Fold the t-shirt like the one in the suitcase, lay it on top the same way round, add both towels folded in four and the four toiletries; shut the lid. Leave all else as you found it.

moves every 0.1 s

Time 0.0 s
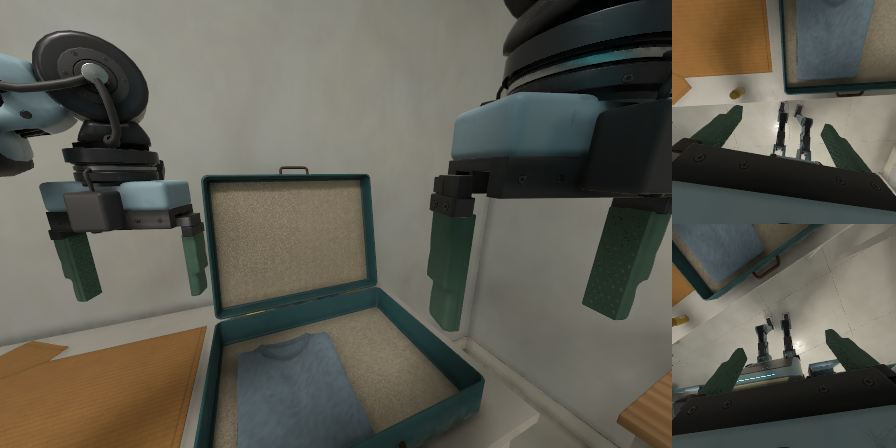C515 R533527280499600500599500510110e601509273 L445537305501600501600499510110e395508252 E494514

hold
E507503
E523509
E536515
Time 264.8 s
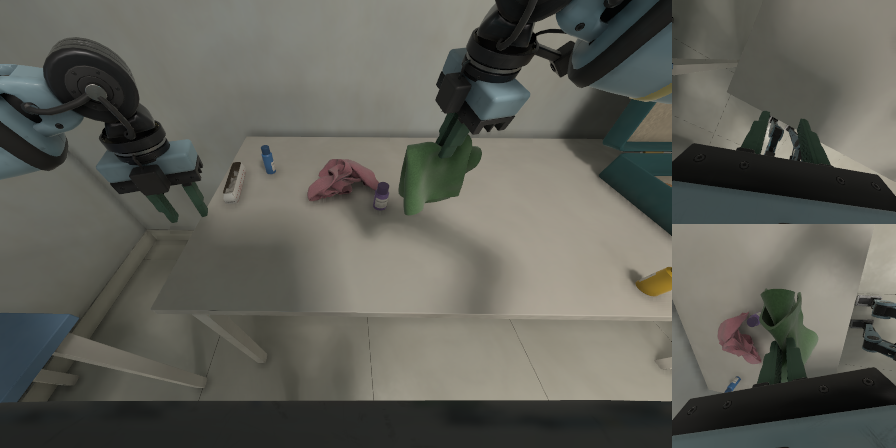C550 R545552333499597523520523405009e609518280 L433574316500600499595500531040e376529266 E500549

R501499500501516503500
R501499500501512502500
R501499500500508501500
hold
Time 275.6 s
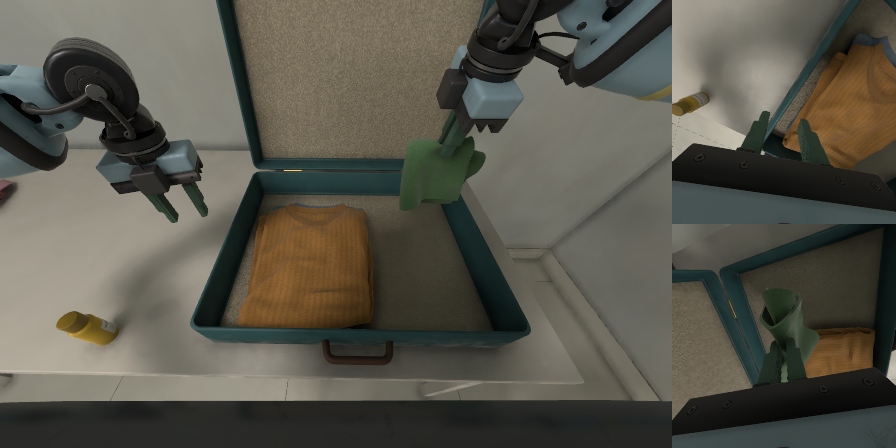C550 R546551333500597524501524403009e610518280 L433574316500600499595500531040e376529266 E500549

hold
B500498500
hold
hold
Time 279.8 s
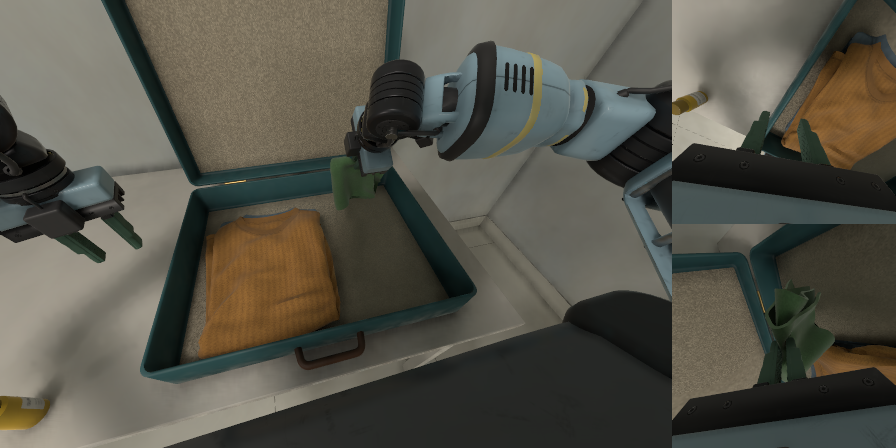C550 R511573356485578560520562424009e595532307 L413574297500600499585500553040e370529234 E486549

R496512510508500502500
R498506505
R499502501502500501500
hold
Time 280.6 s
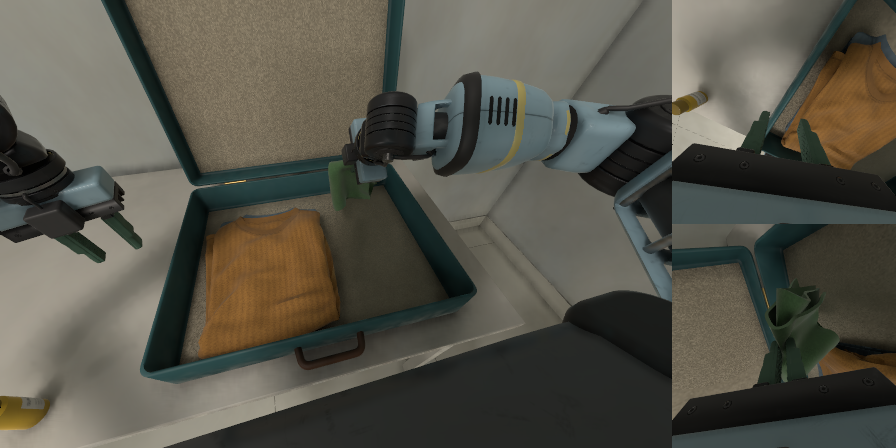C550 R510576358483573566518568429008e595534307 L413574297500600499585500553040e370529234 E486549

hold
hold
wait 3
R500506504502500500500
R499512508503500500500
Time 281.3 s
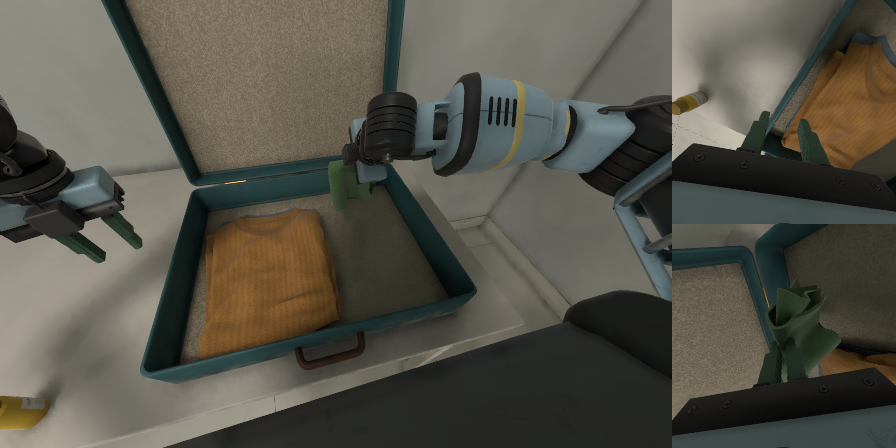C550 R510576358483573566518569430008e595535307 L413574297500600499585500553040e370529234 E486549

R498518509504500501500
R498521509506500501500e499511501
R499522508507500501500e498512501
R499521505507500502500
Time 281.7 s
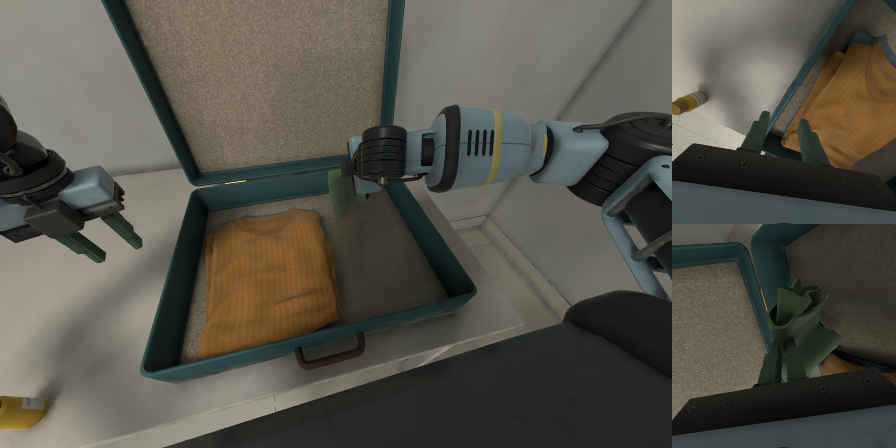C550 R509586362482567572517574435008e594540308 L413574297500600499585500553040e370529234 E486549

R500519502506500502500
R501518499506500501500
R502517492505500501500
R503516485504500501500
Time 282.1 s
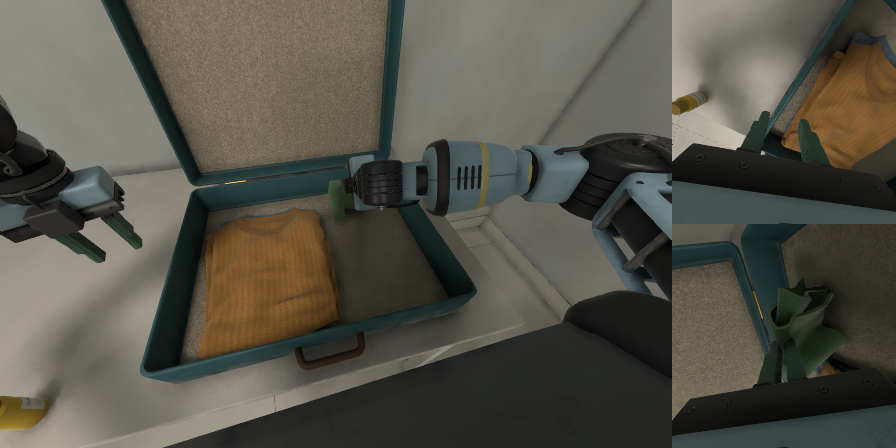C550 R509593362480561577516579441008e595546307 L413574297500600499585500553040e370529234 E486549

R505513481503500501500
R506511480502500500500
R505508479
R505507478501500500500
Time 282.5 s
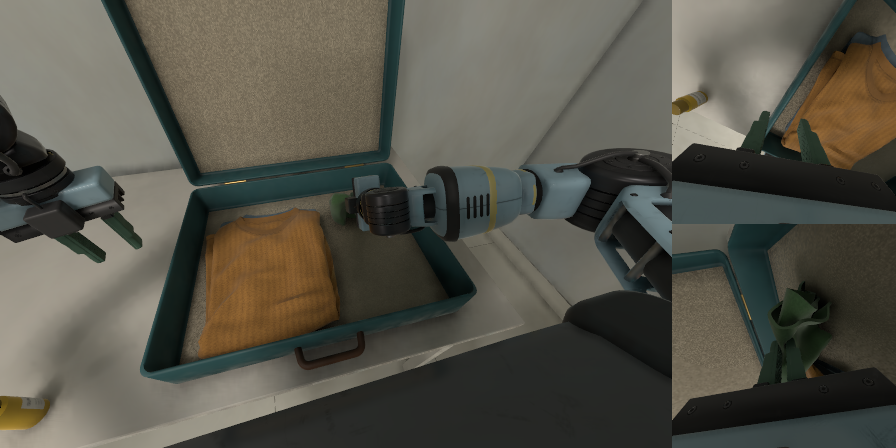C550 R511599353480559578515581443008e598550306 L413574297500600499585500553040e370529234 E486549

R506506477e506502497
R506505477500500500500
R506506477497500499500
R506508477494500498500
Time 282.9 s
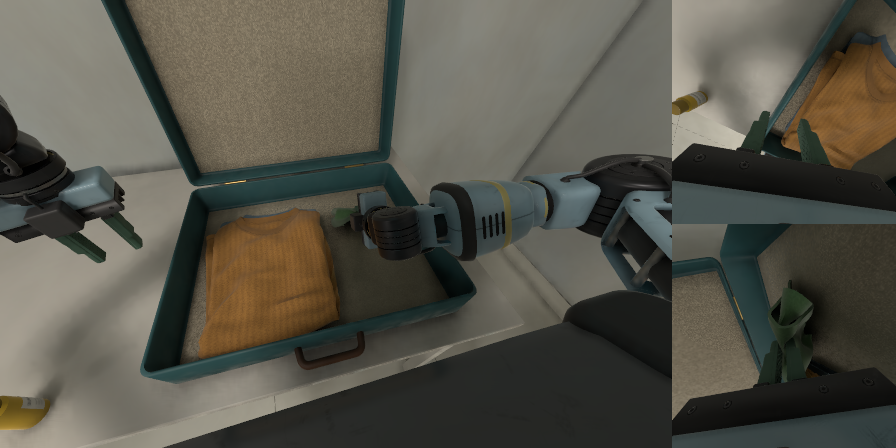C550 R514601343480560578515580442008e601551304 L413574297500600499585500553040e370529234 E486549

R505508477493500498500
R505508477492500498500
R504507481493500498500
R503505487495500499500
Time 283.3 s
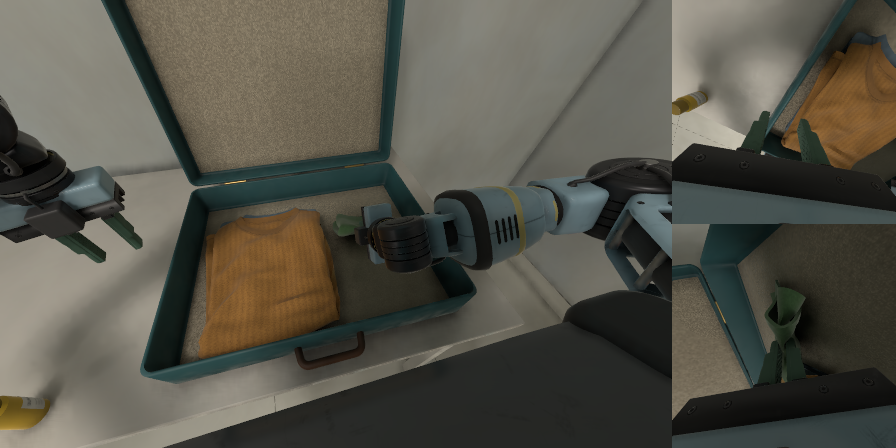C550 R517604333482568571518573434008e602552304 L413574297500600499585500553040e370529234 E486549

R502503493
hold
hold
hold
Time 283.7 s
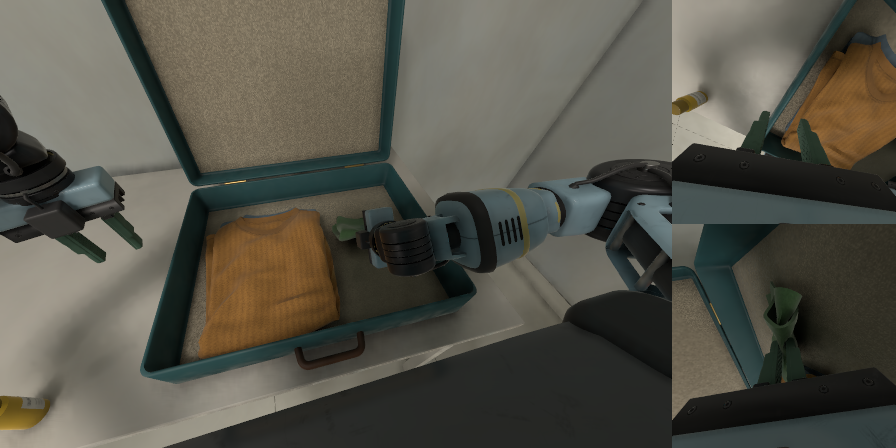C550 R517605332482569570518572433008e602552303 L413574297500600499585500553040e370529234 E486549

R500502496497500499500
R501504492494500498500
R502506487491500498500e499495501
R503507483488500497500e499495501
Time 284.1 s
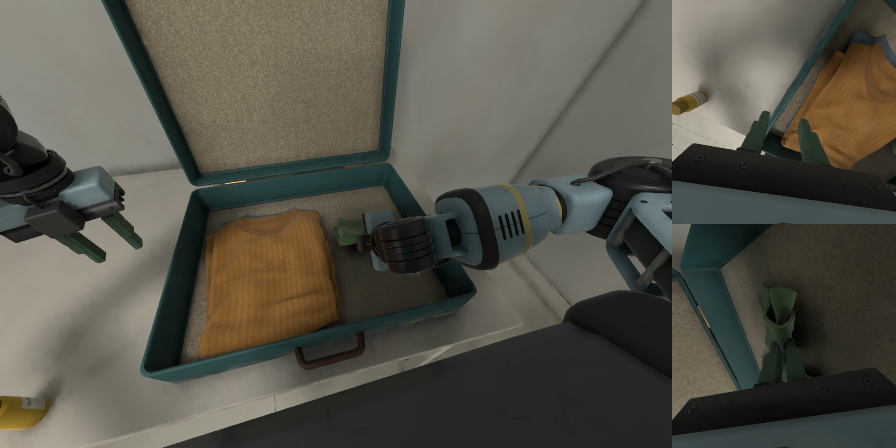C550 R518607328483575564519566428008e602551304 L413574297500600499585500553040e370529234 E486549

R504508482487500497500e500495501
R504508483487500497500
R504508483487500497500
R504507484487500497500
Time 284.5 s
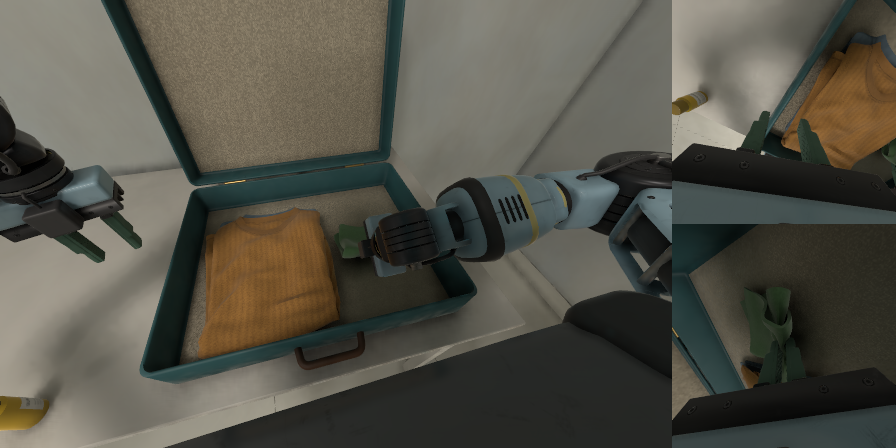C550 R520610320488587547522549416008e602549304 L413574297500600499585500553040e370529234 E486549

R504507484487501497500
R503506485488500497500
R503506485488500497500
R504506485487500497500
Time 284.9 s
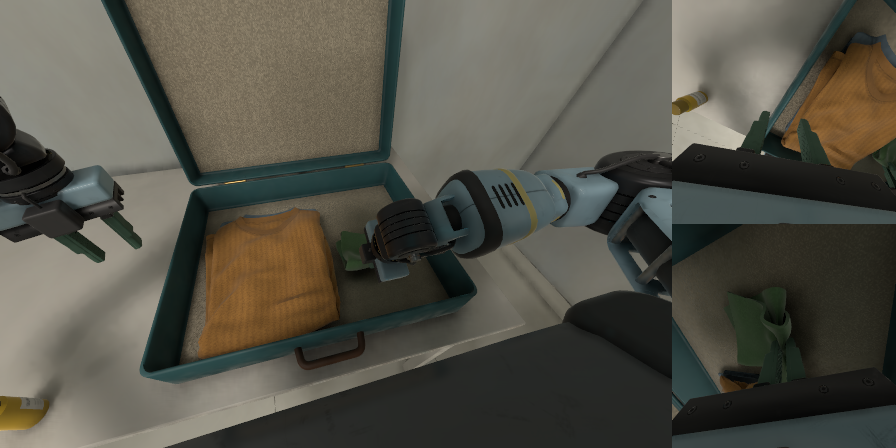C550 R521613313492595531524532408008e602549304 L413574297500600499585500553040e370529234 E486549

R504505485487500497500
R504505484487500497500
R504506482487500497500
R504506482487500497500
